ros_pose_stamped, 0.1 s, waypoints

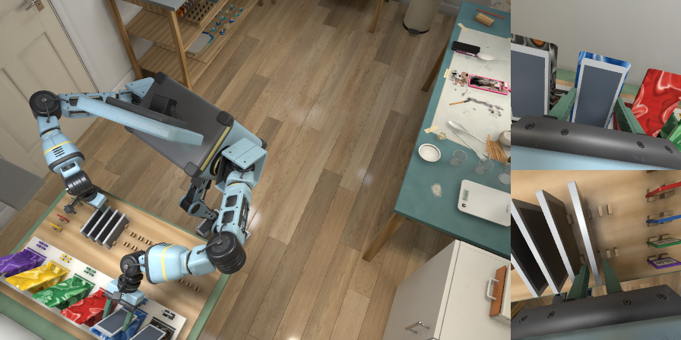R 444 -166 64, 0 0 -100, 21 -98 0, 25. L 680 236 141, 79 16 -60, 20 -98 0, 67. Base. Camera 552 723 1417, -40 -32 -86, -62 79 -1
right_pose: {position: {x: 0.4438, y: -0.1656, z: 0.0637}, orientation: {x: -0.994, y: -0.107, z: 0.001, w: 0.001}}
right_gripper: {position: 0.0255}
left_pose: {position: {x: 0.6798, y: 0.2359, z: 0.1411}, orientation: {x: -0.888, y: -0.092, z: -0.448, w: 0.046}}
left_gripper: {position: 0.0672}
base: {forward: 0.0000, left: 0.0000, turn_left: 0.000}

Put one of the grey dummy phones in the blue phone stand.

right_pose: {position: {x: 0.4437, y: -0.1661, z: 0.0594}, orientation: {x: -0.994, y: -0.107, z: 0.000, w: 0.001}}
left_pose: {position: {x: 0.6791, y: 0.2351, z: 0.1387}, orientation: {x: -0.887, y: -0.097, z: -0.449, w: 0.042}}
left_gripper: {position: 0.0573}
base: {forward: -0.0001, left: 0.0000, turn_left: -0.001}
